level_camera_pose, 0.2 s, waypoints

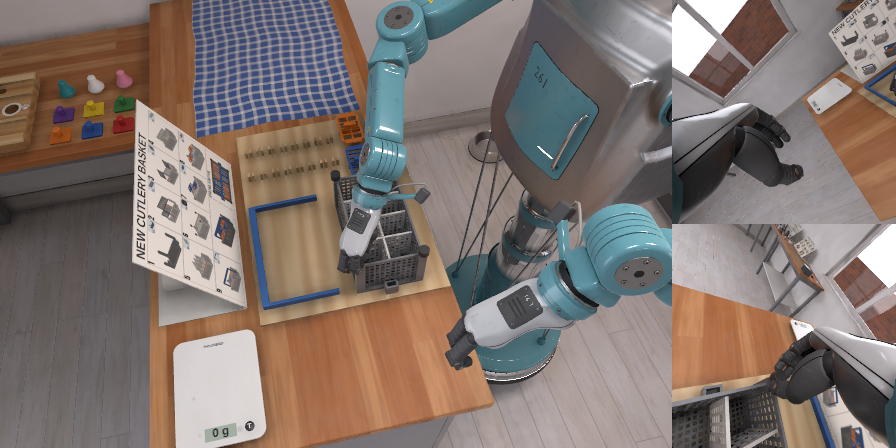R 3 888 510, 0 100 1, -55 0 -84, 14, tips 15 32 124, 22 61 125, 4 61 125. L 155 634 239, 0 100 0, 95 0 33, 40, tips 15 -19 124, 21 -74 125, 4 -74 125. Base. Camera 1027, -4 83 56, 100 5 0
R501722378500600501445500416014t500500500i500500500m500500500 L539658310500600500595500533040t500500500i500500500m500500500 B500500500

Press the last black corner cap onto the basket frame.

R501724377500600500445500416001t501511497i499494498m500495498 L539658310500600500594500534040
